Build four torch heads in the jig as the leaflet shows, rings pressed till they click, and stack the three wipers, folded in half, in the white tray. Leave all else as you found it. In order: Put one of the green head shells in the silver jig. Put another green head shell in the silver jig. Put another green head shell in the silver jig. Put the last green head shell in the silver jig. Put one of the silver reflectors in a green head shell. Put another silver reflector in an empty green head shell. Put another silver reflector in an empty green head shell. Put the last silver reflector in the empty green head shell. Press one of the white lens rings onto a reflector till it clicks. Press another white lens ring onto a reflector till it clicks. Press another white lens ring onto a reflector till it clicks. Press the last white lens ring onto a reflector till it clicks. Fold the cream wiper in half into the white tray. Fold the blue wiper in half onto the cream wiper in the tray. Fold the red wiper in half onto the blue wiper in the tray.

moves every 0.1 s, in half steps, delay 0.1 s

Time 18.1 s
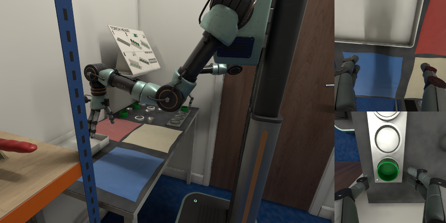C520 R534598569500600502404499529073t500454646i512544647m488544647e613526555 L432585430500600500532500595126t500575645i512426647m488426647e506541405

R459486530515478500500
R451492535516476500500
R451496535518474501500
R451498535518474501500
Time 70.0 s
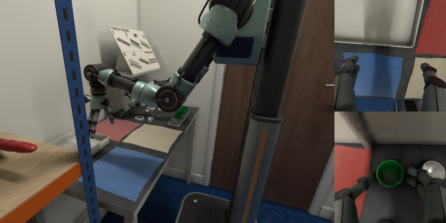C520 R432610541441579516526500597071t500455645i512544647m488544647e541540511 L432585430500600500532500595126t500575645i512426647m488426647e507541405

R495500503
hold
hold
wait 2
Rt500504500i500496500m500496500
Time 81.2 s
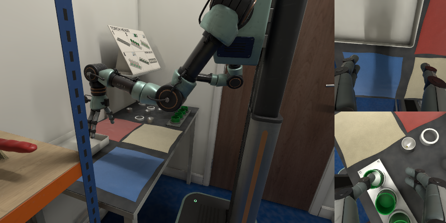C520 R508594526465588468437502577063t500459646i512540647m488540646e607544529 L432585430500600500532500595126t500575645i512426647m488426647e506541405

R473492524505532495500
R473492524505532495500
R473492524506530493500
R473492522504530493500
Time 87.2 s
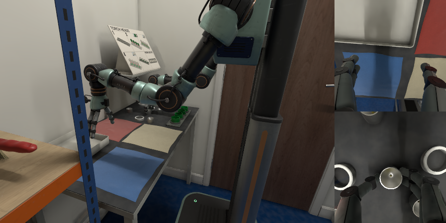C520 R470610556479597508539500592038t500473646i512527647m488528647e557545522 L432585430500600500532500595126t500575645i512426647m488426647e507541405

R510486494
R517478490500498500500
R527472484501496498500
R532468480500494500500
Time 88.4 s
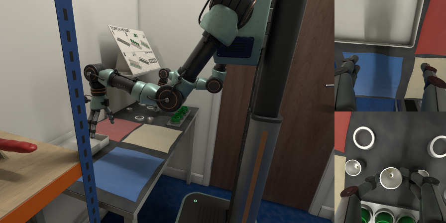C520 R487598543477597502508500600038t500473646i512527647m488528647e574550517 L432585430500600500532500595126t500575645i512426647m488426647e506541405

R525494476500468500500
R525494476500468500500
R525494476500468500500
R526494474500468500500
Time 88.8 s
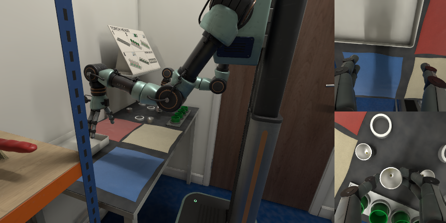C520 R492597538478597496484500599038t500473646i512527647m488528647e580551516 L432585430500600500532500595126t500575645i512426647m488426647e506541405

R526494474500470500500
R526494474498470499500
R525494476498470499500
R525494476500468500500
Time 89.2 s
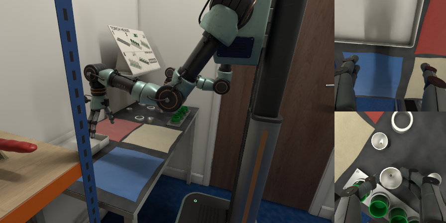C520 R497596532479597491462500592038t500473646i512527647m488528647e584551515 L432585430500600500532500595126t500575645i512426647m488426647e506541405

R525494476500468500500
R526494474500468500500
R526496474500470500500
R530496475500470500500
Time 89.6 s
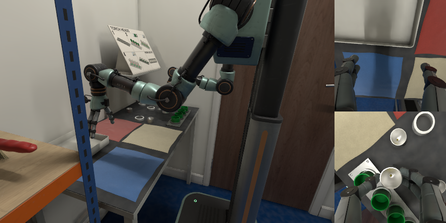C520 R503595527482597487441500580038t500473646i512527647m488528647e588551512 L432585430500600500532500595126t500575645i512426647m488426647e506541405

R531498475500468500500
R531500475500468500500
R532500473500470500500
R532500473500470500500
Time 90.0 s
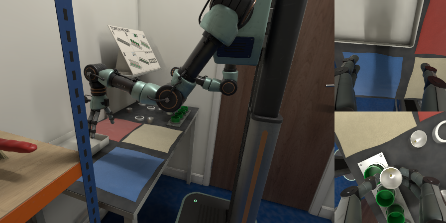C520 R509595522485597483423500564038t500473646i512527647m488528647e592551509 L432585430500600500532500595126t500575645i512426647m488426647e506541405

R529502477498476499500
R528502481499480498500
R523502485501486498500
R520504489500492500500
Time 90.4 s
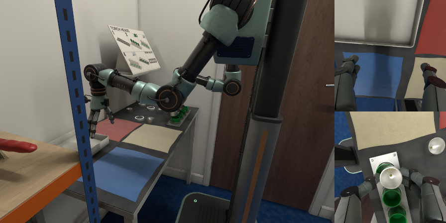C520 R515596517489597480413501550038t500473646i512527647m488528647e596551505 L432585430500600500532500595126t500575645i512426647m488426647e506541405

R513504491
R508502494
hold
hold
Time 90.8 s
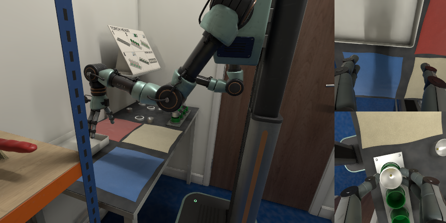C520 R518597515490597480412501548038t500473646i512527647m488528647e599550503 L432585430500600500532500595126t500575645i512426647m488426647e506541405

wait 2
R502500501
R502504501
R502506499
R502508499
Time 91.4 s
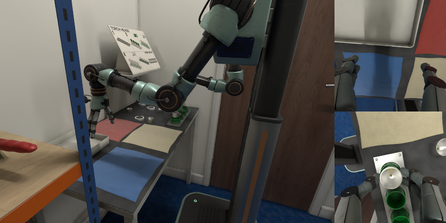C520 R518598516490597480412501548038t500473646i512527647m488528647e599550503 L432585430500600500532500595126t500575645i512426647m488426647e506541405

R502508499
R502508501
R502506501
R502504501
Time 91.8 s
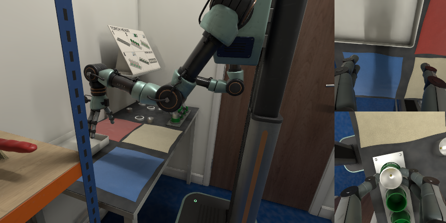C520 R518600516490597480412501548038t500473646i512527647m488528647e599550503 L432585430500600500532500595126t500575645i512426647m488426647e506541405

hold
R502500499502500501500
hold
hold
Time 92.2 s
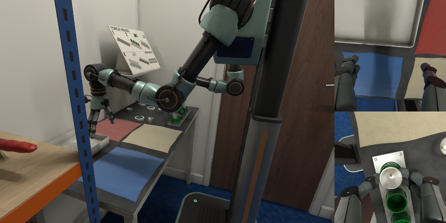C520 R518600515490598480412500548038t500473646i512527647m488528647e600550503 L432585430500600500532500595126t500575645i512426647m488426647e506541405

R500498500
Rt500505499i500496499m500495499
Rt500502500i500499500m500498500
Rt500499500i500501500m500501500
Rt500498500i500502500m500502500
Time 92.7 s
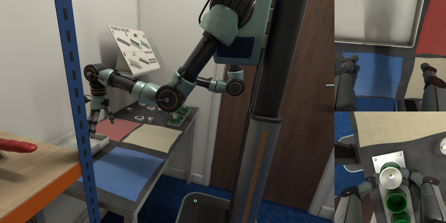C520 R518600515490598481412500548039t500472646i512527647m488529647e599550502 L432585430500600500532500595126t500575645i512426647m488426647e506541405

Rt500497500i500504500m500504500
Rt500496500i500505500m500505500
Rt500490500i500509500m500509500
Rm500506500
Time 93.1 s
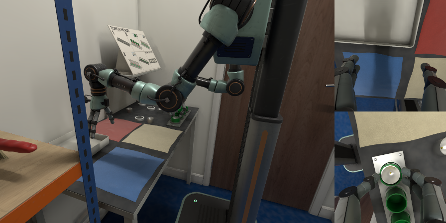C520 R518600515490598481412500548046t500468646i512531647m488533647e599550502 L432585430500600500532500595126t500575645i512426647m488426647e506541405

hold
hold
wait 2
R500496500
R496492501
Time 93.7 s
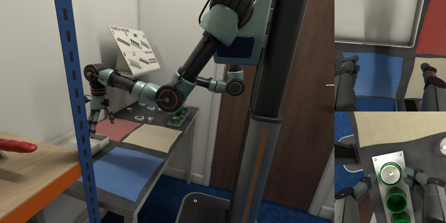C520 R518600515490598481412500548060t500461646i512538647m488537647e599550502 L432585430500600500532500595126t500575645i512426647m488426647e506541405

R483486502502500499500
R470484502505498497500
R454484502507494496500
R441488503510492494500
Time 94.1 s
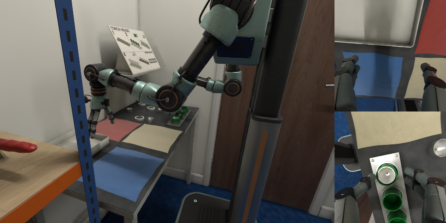C520 R514598516491598482412500548060t500461646i512538647m488537647e594551501 L432585430500600500532500595126t500575645i512426647m488426647e506541405

R427492503514492495500
R416496504516490494500
R426500505512490495500
R460500502507494498500
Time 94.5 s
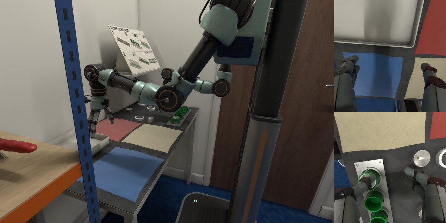C520 R499597517496599491409500542060t500461646i512538647m488537647e575551495 L432585430500600500532500595126t500575645i512426647m488426647e506541405

hold
R504498501
R504498501
hold
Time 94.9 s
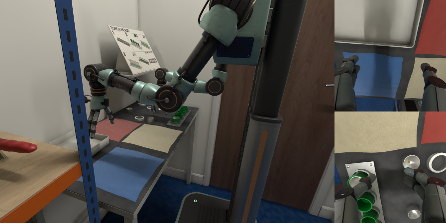C520 R493597518497600494408500540060t500461646i512538647m488537647e569550494 L432585430500600500532500595126t500575645i512426647m488426647e507541405

hold
R496500501
R491502502498500501500
R482504504
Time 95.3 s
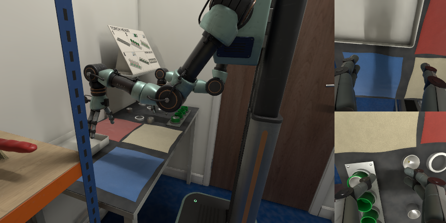C520 R493597518497600494408500540060t500461646i512538647m488537647e569550494 L432585430500600500532500595126t500575645i512426647m488426647e506541405

R474506505495498503500
R465508507493496502500
R461512508493496502500
R461516506493496502500
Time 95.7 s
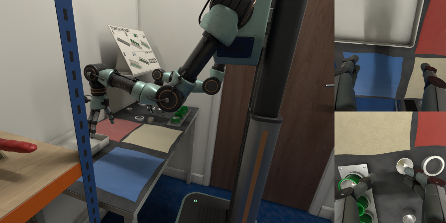C520 R487599519496599490408500538060t500461646i512538647m488537647e564550499 L432585430500600500532500595126t500575645i512426647m488426647e506541405

R466518503495496505500
R475520501497498503500
R483522502498500501500
R491524502
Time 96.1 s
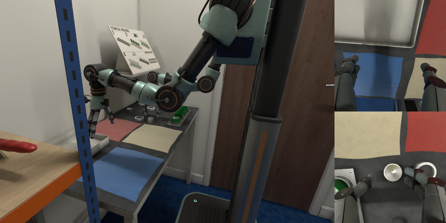C520 R479603520495599486407500536060t500461646i512538647m488537647e558548503 L432585430500600500532500595126t500575645i512426647m488426647e507541405

R498522501
R500516500
R501512498
R502508499
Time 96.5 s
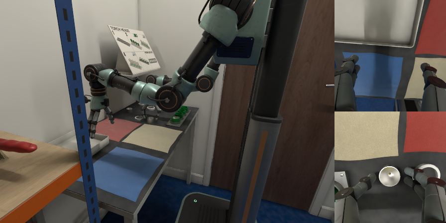C520 R478608520495599485407500536060t500461646i512538647m488537647e557548504 L432585430500600500532500595126t500575645i512426647m488426647e507541405

R502504499
hold
hold
Rt500504500i500496500m500496500
Rt500505500i500495500m500495500
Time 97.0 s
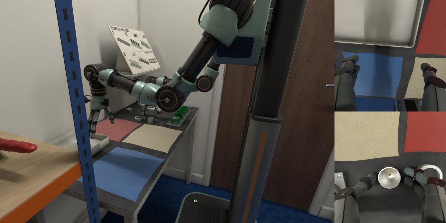C520 R477610520495599485407500536060t500461646i512538647m488537647e557548504 L432585430500600500532500595126t500575645i512426647m488426647e507541405

Rt500505500i500495500m500495500
Rt500506500i500495500m500495500
R502500501t500506500i500495500m500495500
Rt500506500i500495500m500495500
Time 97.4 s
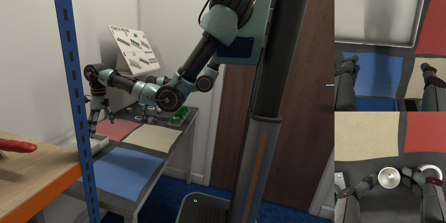C520 R477610520495599485407500536048t500467646i512532647m488532647e557548504 L432585430500600500532500595126t500575645i512426647m488426647e507541405

Rt500506500i500494500m500494500
Rt500506500i500494500m500494500
Rt500501500i500494500m500499500
Rt500505498i500498499m500497499
R502498499t500508497i500496498m500495498
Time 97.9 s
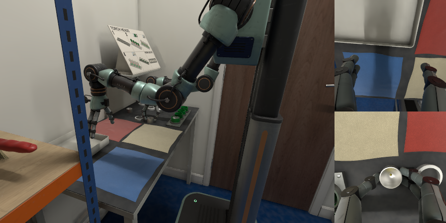C520 R477610520495599485407500536039t500471647i512527647m488528647e557548505 L432585430500600500532500595126t500575645i512426647m488426647e507541405

Rt500509497i500496498
Ri500494499m500494499
Ri500494499
Rm500493499
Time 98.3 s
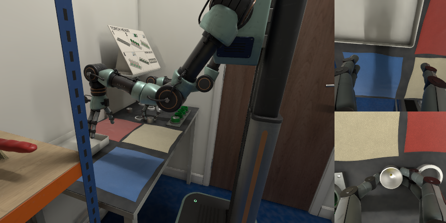C520 R478610520495599485407500536038t500473645i512528647m488528647e557548504 L432585430500600500532500595126t500575645i512426647m488426647e507541405

hold
hold
R502494501
R502490501
R504482501
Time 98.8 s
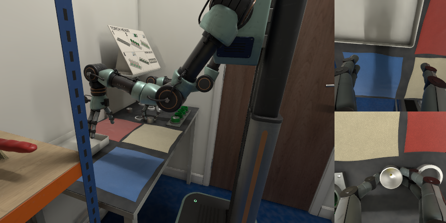C520 R478610520495599485407500536038t500472645i512528647m488528647e557548504 L432585430500600500532500595126t500575645i512426647m488426647e507541405

R510476501
R522470504
R535468509
R550470514
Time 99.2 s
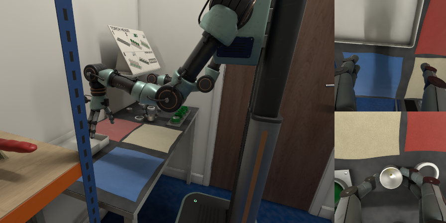C520 R480605520495599486407500536038t500472645i512528647m488528647e559548504 L432585430500600500532500595126t500575645i512426647m488426647e507541405

R564470517
R573472520
R577476523
R579482523
